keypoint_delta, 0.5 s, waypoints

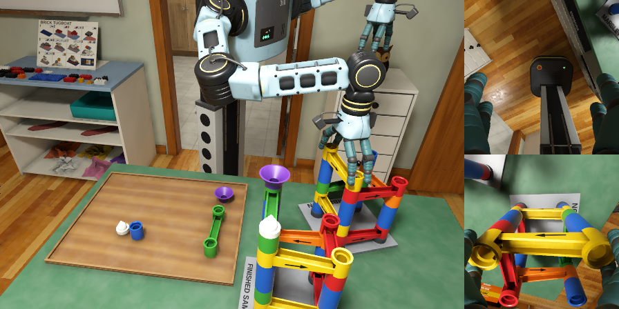R 264 426 613, 0 100 -1, -20 1 98, 112, tips 19 -74 126, 19 75 125, -19 75 126, -19 -75 125. L 435 266 987, 0 100 0, -64 0 -77, 112, tips 19 66 131, 19 -66 131, -19 -66 131, -19 66 131. Base. Camera 661, 0 55 83, 100 -1 0

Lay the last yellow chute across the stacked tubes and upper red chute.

R500502499499500501500499501t500495497i500506496m500506496r500494496 L500500499500500500500500500 B500500500
